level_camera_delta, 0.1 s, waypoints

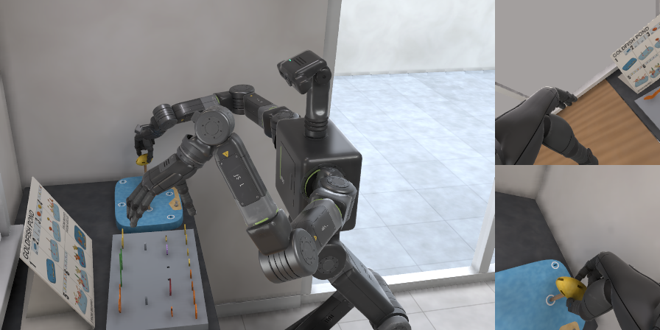R -358 932 1851, -2 100 1, -74 -2 68, 19, tips 14 24 124, 15 70 125, 6 45 63, -10 43 56, -22 41 51. L -154 606 956, 0 100 0, 98 0 20, 96, tips 15 12 123, 21 -106 124, 4 -106 125, -13 -107 122, -28 -104 102. Base. Camera 1089, 1 46 89, 100 -3 0

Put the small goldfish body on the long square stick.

R500508500499499499485t501512497i501489498m500500500r500499500l501499501 L500500499500500500500 B500500500
